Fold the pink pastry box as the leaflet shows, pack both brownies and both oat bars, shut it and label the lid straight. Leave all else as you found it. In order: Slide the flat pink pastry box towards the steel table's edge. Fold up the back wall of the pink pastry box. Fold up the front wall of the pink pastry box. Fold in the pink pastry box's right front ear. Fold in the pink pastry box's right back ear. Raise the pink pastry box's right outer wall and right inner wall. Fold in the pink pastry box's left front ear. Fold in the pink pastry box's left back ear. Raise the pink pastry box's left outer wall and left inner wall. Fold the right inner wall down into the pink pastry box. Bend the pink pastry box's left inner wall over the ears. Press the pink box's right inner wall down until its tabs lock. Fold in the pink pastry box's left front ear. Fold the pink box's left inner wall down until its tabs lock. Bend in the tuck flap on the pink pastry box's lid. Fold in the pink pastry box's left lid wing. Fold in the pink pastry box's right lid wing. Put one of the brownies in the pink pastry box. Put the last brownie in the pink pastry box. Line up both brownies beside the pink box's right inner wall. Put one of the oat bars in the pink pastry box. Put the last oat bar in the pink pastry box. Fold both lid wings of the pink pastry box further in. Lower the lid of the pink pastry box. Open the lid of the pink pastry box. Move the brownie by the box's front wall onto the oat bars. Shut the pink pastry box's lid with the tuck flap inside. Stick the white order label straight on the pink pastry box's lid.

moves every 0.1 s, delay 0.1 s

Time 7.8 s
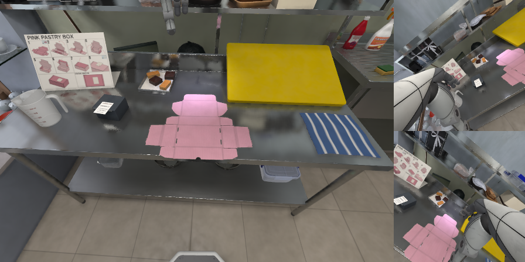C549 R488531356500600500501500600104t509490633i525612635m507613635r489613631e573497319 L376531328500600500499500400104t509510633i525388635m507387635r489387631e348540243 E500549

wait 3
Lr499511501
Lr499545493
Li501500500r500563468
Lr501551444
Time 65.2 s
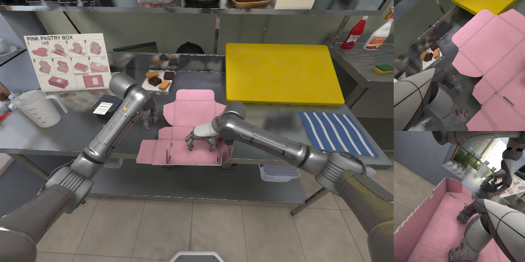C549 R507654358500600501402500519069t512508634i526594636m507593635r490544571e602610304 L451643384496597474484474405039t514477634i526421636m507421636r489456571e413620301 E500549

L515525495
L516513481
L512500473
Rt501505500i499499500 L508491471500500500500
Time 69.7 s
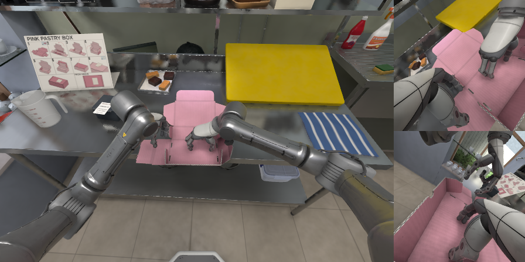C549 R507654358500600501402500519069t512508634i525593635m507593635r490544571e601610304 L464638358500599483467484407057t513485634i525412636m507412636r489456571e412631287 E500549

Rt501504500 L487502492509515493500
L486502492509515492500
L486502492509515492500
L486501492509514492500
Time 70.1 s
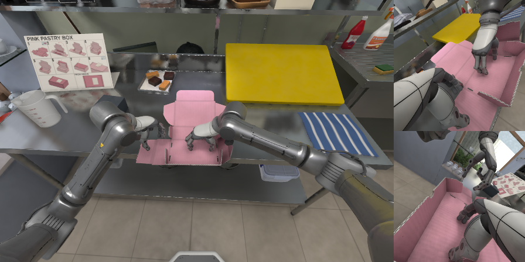C549 R507654358500600501402500519069t512508634i525594635m507593635r490544571e601610304 L459639356508600496447500416059t512487634i525411636m507411636r489456571e402633276 E500549

Ri501498500 L485501492509514492500
Rt501503500 L485502491509515492500
Rm498517502 L484502491509515493500
L483502491509515492500
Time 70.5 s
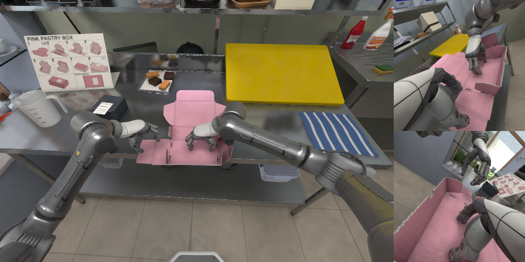C549 R507654359500600501402499519069t512508634i526593635m507593635r490544571e602610304 L453639352520598507429519432059t512487634i525411636m507411636r489456571e391631262 E500549

L482503490509515492500
L482505489509514491500
L483506490510513491500
L483508490510512490500
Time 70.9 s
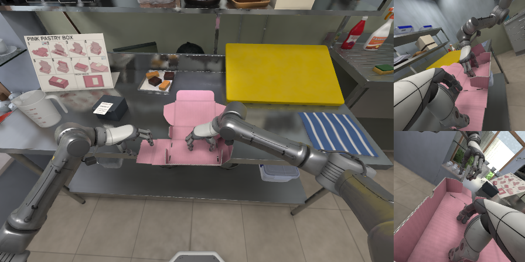C549 R507654359500600501402499519069t512508634i526593635m507593635r490544571e602610304 L447640348533593515421536451059t512487634i525411636m507411636r489456571e383628252 E500549

Ri500499500 L485510491509509489500
L486513492508506489500
Rm499518502 L488515493508503489500
L489517493507501487500
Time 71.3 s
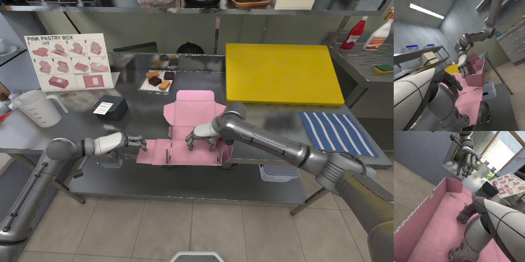C549 R507654359500600501402499519069t512508634i526593635m507593635r490544571e602610304 L442644345547585522423552464059t512487634i525411636m507411636r489456571e382629245 E500549

L491520493507499486500
L491523493507497485500
L494523494506497486500
L503518500504498490500
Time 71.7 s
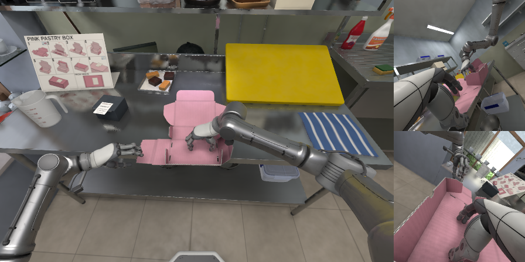C549 R507654359500600501402499519069t512508634i526593635m507593635r490544571e602610304 L439651342563571531436570469059t512487634i525411636m507411636r489456571e389634237 E500549

L512512508502499495500
Ri500500501m499519501 L519507513
L521500513
L515482510499501503500
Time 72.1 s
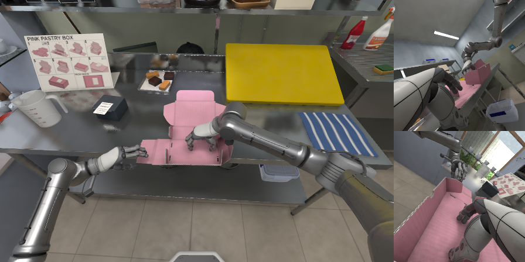C549 R507654359499600501402499519071t512508634i526593636m506597635r490544571e602610304 L446655346567566534442575470059t512487634i525411636m507411636r489456571e397639238 E500549

L510465506498503505500
Rm500508501 L510457505497505507500
Rt500508500i499497500m500496500r500500499 L516458505496507508500
Rt501516499i499494499m501490499r500500497 L523462506495509511500
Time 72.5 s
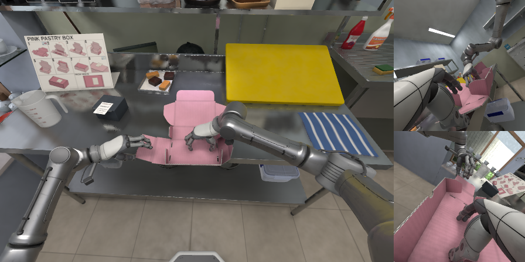C549 R507654359499600501402499520073t512508634i526592636m506602635r490544571e602610304 L450642348563572529435570471060t512488634i525411636m507411636r489456571e392636243 E500549

R501516498t501523498i499491499m501487499 L529465506495510513500
Rt501522499i499492500r500500497 L535469506495510513500
Rt501515499i499495500m500492500r500500497 L540473506496509513500
Rt500506500i499497501r500500497 L545480506497507512500t500498500e509489549
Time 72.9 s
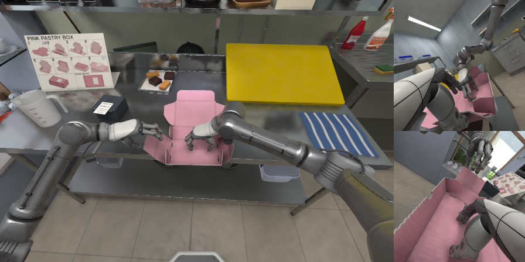C549 R507654359501600500402501519059t513515634i526591635m507590634r490544567e601610304 L464628349551585514418552477061t512488634i525411636m507411636r489456571e385626264 E500549

Rt499502500i500499501m500499501r500500497 L547486506497506511500t501497500e518494546
Rt499500500i500500501m500501501r500501497 L547493506498504508500
Rt499498500 L545499507499503505500
Rt499497501i500501501m500502501r499501500 L545506506500503502500
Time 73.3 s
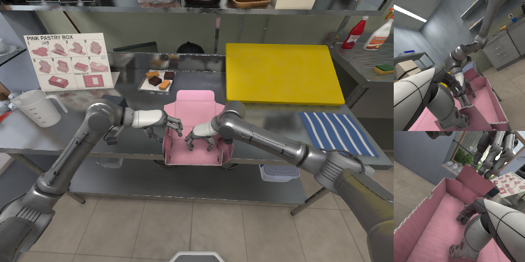C549 R507654358500600500402500519059t513515634i526591635m507590634r490544563e601609304 L480624351541591508411541481060t512487634i525411636m507411636r489456571e391624278 E500549

Rt499496501m500503501r499500502 L542509505
Ri500502501r500500503 L527507503
Rt499495500r500499503 Lt501496500
Ri500502500r500499503 Lt501496500
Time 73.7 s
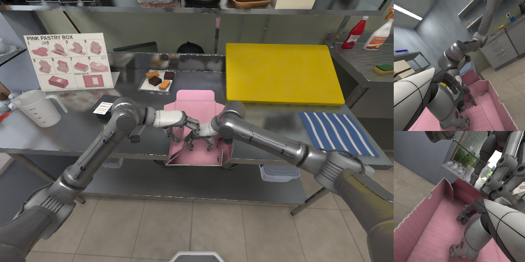C549 R506654358500600500402500519058t513515634i526591635m507590635r489544566e601609304 L493627352540592507410540483061t512488634i525411636m507411636r489456571e401626285 E500549

Rt499494500 Lt501496499
Rr500500502 L500500500500501500500t501496499
hold
Ri500503501m500504501
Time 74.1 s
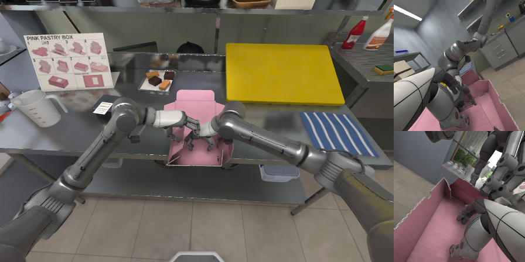C549 R507654358500600500402500519059t513515634i526591635m507590634r489544568e601609304 L493627352540592507410540484059t513487633i525411636m507411636r489456571e401626285 E500549

Rr500500501 L493499500
L472496501500500499500
Rt499494500 L453494501500500498500t500498501e472493483
L445497501501500496500t500500501
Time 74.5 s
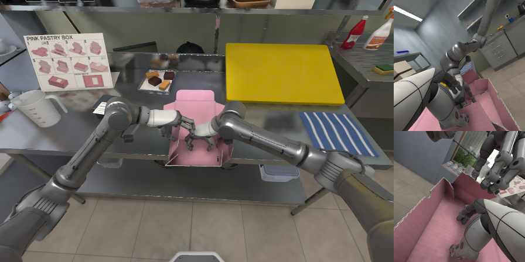C549 R506654358500600500402500519059t513516634i526591635m507590635r489544570e601610304 L486626352540591507410541484056t513484633i525411636m507411636r489456571e397625284 E500549

L446504501501500495500t500501501
L446512502501500493500t500502501
Rr500500501 L448513502501500493500t500502500
L452504502
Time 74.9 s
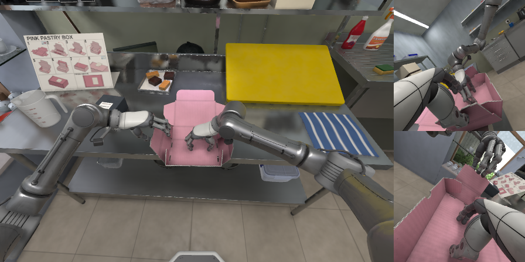C549 R507654358500600500402500519059t513515633i526591635m507590635r489544570e601610304 L464628353548587509414549485058t513486635i525411636m507411636r489456571e386622274 E500549

L462495502
L480494501499500501500t500501500
hold
hold
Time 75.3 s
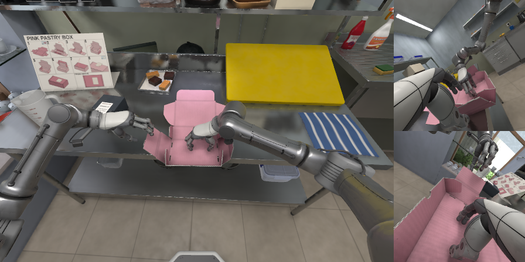C549 R507654358500600500402500519059t513515633i526590635m507591635r489544570e602610304 L451627353550586509415550484059t512487634i525411636m507411636r489456571e380619269 E500549

L501500500
hold
hold
L502500500
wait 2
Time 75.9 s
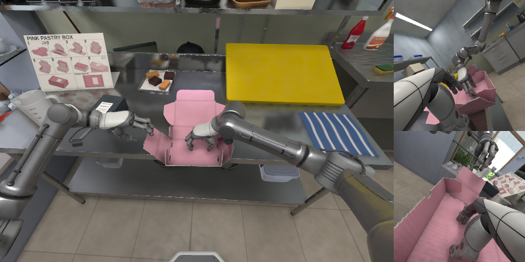C549 R507654358500600500402500519059t513515633i526590635m507591635r489544570e602610304 L451627353549587509415550484059t512487634i525411636m507411636r489456571e380619269 E500549

hold
L501500500t500501500i500498500
Lt498510500i500486497m500493499r500500504
Lt496528497i500467490m500477495r499495522
Lt495540489i499460484m500461487r497462547
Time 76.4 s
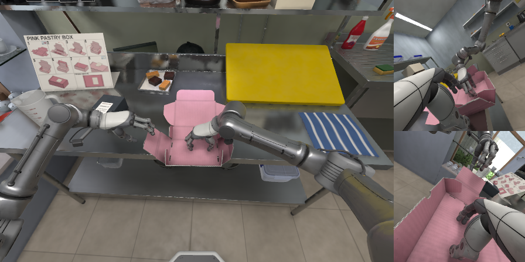C549 R507654358500600500402500519059t513515633i526590635m507591635r489544570e601610304 L451627353549587509415550484073t511494634i526402634m507407635r489457574e380619269 E500549

Lt496536484i499467482m500458480r495415537
Lt498524484i499481488m500474485r500417513
Li500489491m500488491r503448491
Li500495496m500494495r504482492
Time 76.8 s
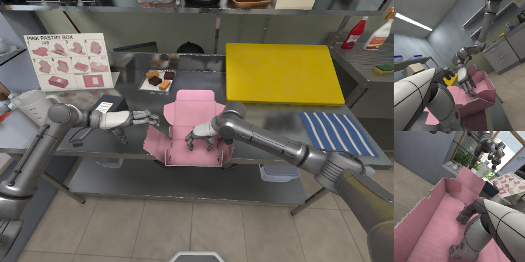C549 R507654358500600500402500519059t513515633i526590635m507591635r489544570e601610304 L451627353549587509415550484104t506534620i525361615m507362616r486372617e380619269 E500549

Lt500503497r501489493
Lt500497504i502504506
Lt500497504i503504505
Lt500497504i503509507
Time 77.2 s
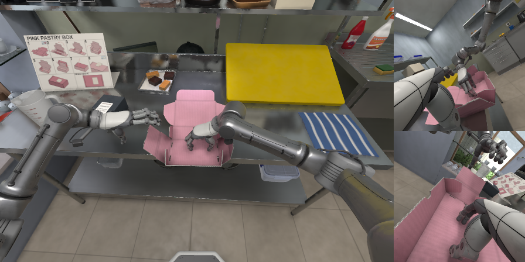C549 R507654358500600500402500519059t513515633i526590635m507591635r489544570e601610304 L451627353549587509415550484104t506537618i526360615m507357612r488357608e380619269 E500549

Lt500497503i504513507
Lt500496503i509506505
Li508506505
Li504507504
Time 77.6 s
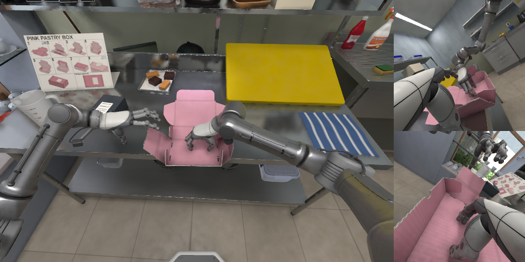C549 R507654358500600500402500519059t513515633i526590635m507591635r489544570e601610304 L451627353549587509415550484104t506533622i534370623m507357612r488357608e380619269 E500549

Li500510505
Li499510505
Li499509504
Li498510504
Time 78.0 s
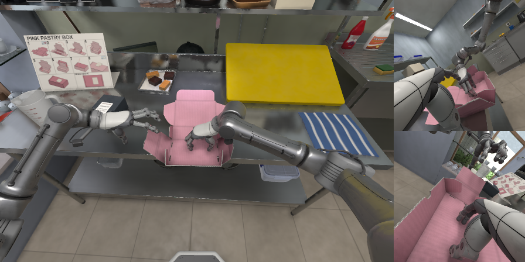C549 R507654358500600500402500519059t513515633i526590635m507591635r489544570e601610304 L451627353549587509415550484104t506531623i535382629m507357612r488357608e380619269 E500549

Li498510503
Li498510503
L502499501498498500500i499509503
L507498503493493499500i499509502
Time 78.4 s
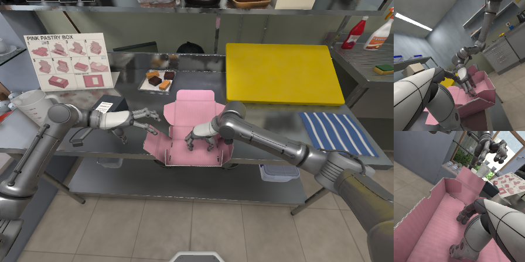C549 R507654358500600500402500519059t513515633i526590635m507591635r489544570e601610304 L451627353549587509415550484104t506531623i533395634m507357612r488357608e380619269 E500549

L510498505489488499500i498510502
L512497506487486499500i498510502e505505500
L512497506487485499500i498510501
L512497505488485498500i498511501
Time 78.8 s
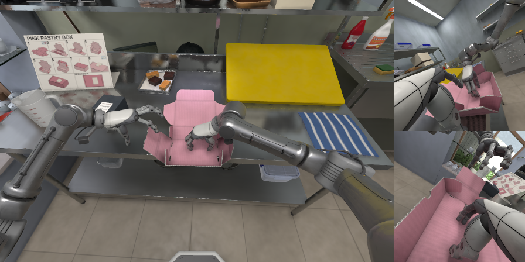C549 R507654358500600500402500519059t513515633i526590635m507591635r489544570e601610304 L455626355549587503420547463104t506532623i531408637m507357612r488357608e380620269 E500549

L512498505488485498500i498511500
L512498505487485499500i498510500
L513498506486485499500i498510500
L513498506486485498500i498510499
